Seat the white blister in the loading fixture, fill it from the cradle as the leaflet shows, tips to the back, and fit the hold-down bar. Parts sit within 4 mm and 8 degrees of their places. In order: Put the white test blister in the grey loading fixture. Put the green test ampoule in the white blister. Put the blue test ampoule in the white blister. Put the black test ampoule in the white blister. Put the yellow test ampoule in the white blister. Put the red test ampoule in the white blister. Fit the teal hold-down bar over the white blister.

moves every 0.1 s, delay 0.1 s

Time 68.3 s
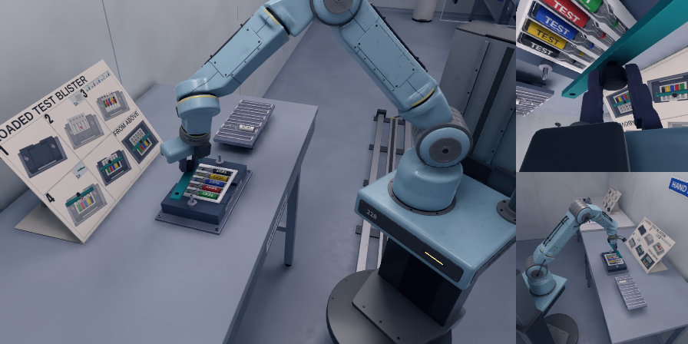C537 R463643443484596522421500439022e536548451

R512510510
R504507504500501499500
hold
hold
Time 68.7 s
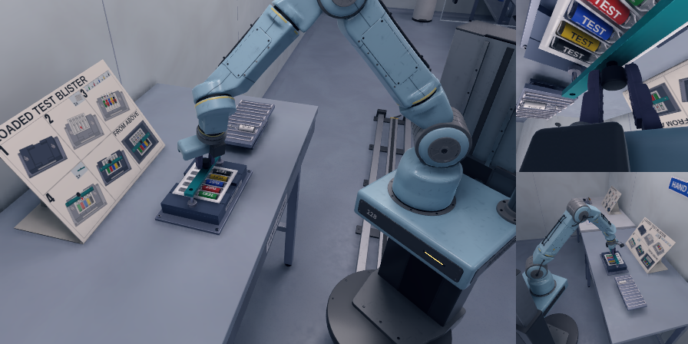C537 R470647449486596523416501446022e539546452

hold
hold
hold
hold
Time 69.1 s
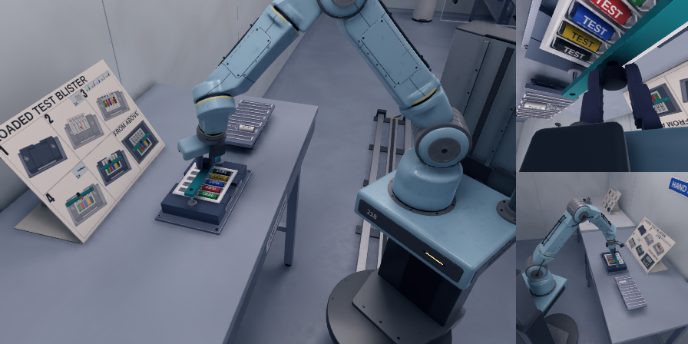C537 R470647449486596523416501446022e538546452

hold
hold
hold
hold
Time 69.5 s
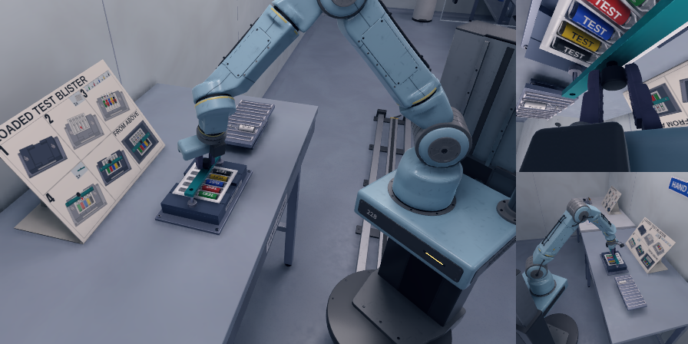C537 R470647449486596523416501446022e538546452

hold
hold
hold
hold
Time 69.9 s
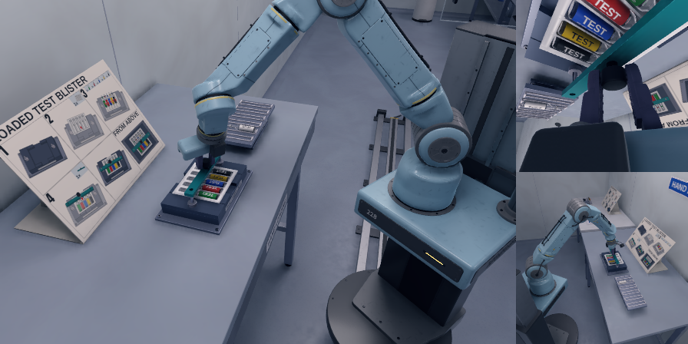C537 R470647449486596523416501446022e538546452

hold
hold
hold
hold
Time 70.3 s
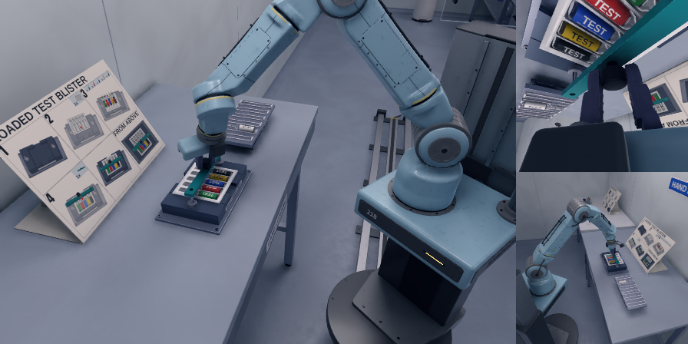C537 R470647449486596523416501446022e538546452

hold
hold
hold
hold
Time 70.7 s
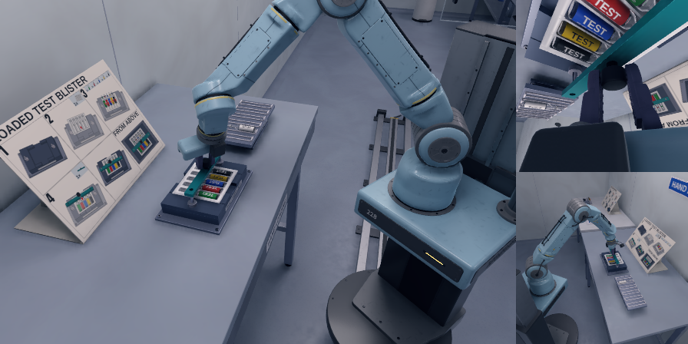C537 R470647449486596523416501446022e538546452

hold
hold
hold
hold
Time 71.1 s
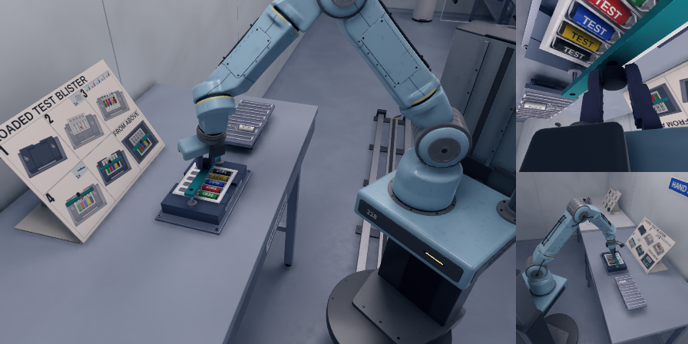C537 R470647449486596523416501446022e538546452

hold
hold
hold
hold
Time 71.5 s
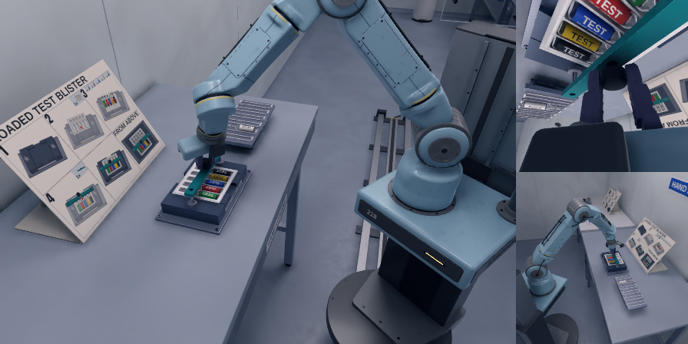C537 R470647449486596523416501446022e538546452

hold
hold
hold
hold
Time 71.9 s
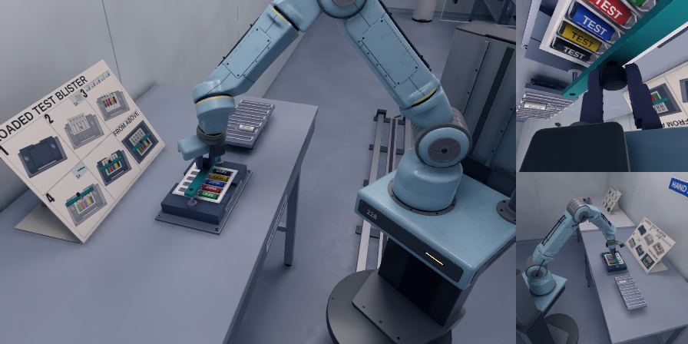C537 R470647449486596523416501446022e538546452

hold
hold
hold
hold
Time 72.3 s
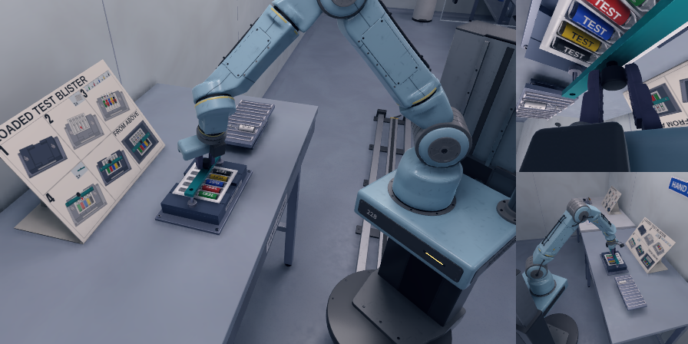C537 R470647449486596523416501446022e538546452

hold
hold
hold
hold
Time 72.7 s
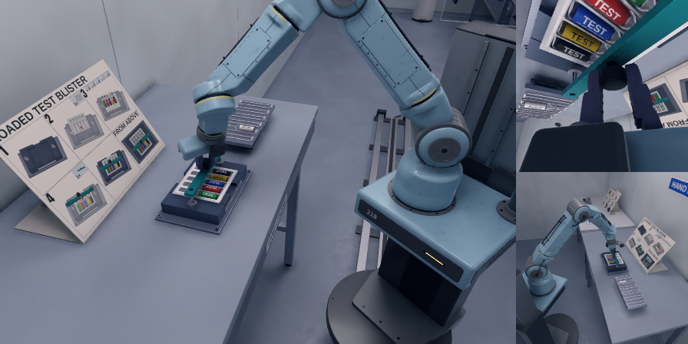C537 R470647449486596523416501446022e538546452

hold
hold
hold
hold
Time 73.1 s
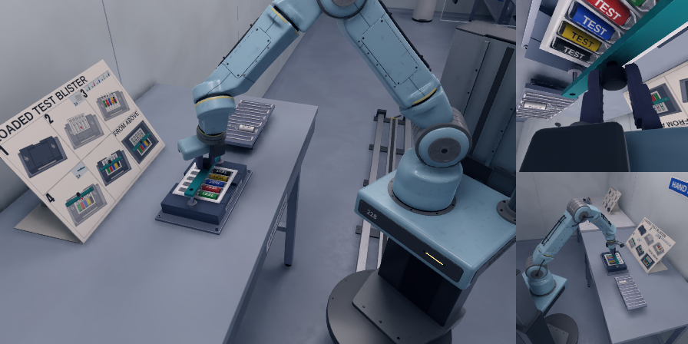C537 R470647449486596523416501446022e538546452

hold
hold
hold
hold
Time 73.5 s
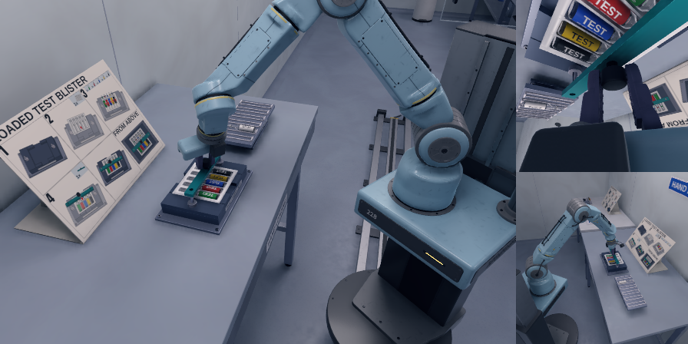C537 R470647449486596523416501446022e538546452

hold
hold
hold
hold
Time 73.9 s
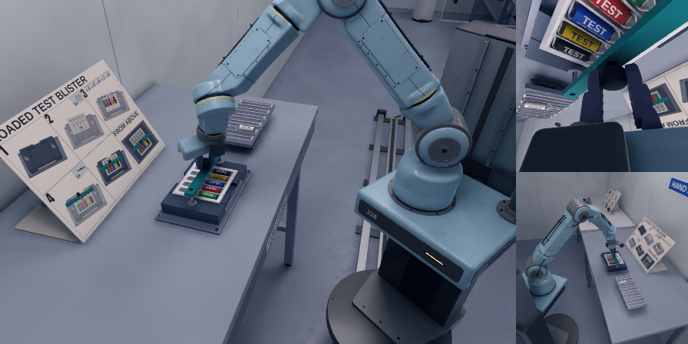C537 R470647449486596523416501446022e538546452

hold
hold
hold
hold
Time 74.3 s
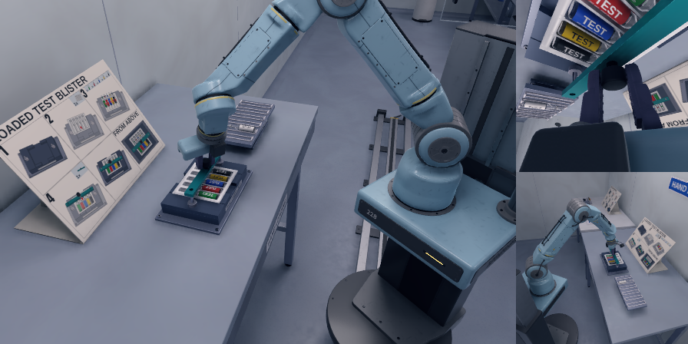C537 R470647449486596523416501446022e538546452

hold
hold
hold
hold
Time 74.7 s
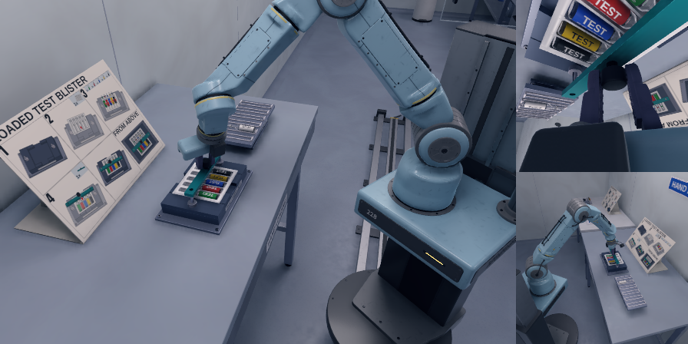C537 R470647449486596523416501446022e538546452

hold
hold
hold
hold
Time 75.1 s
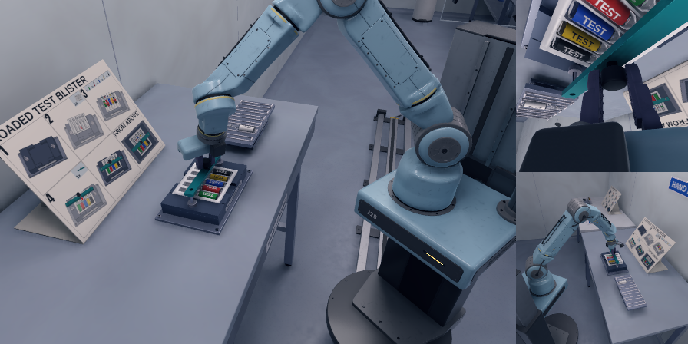C537 R470647449486596523416501446022e538546452

hold
hold
hold
hold
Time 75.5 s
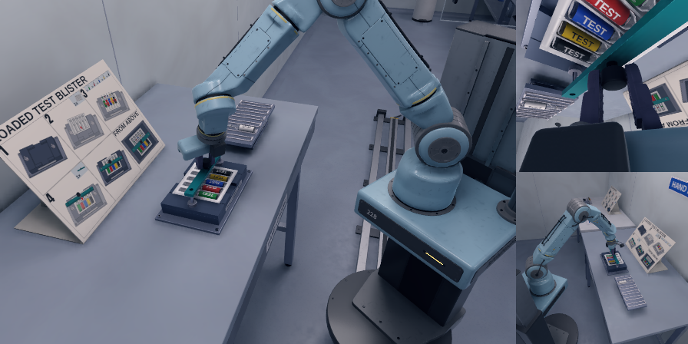C537 R470647449486596523416501446022e538546452

hold
hold
hold
hold
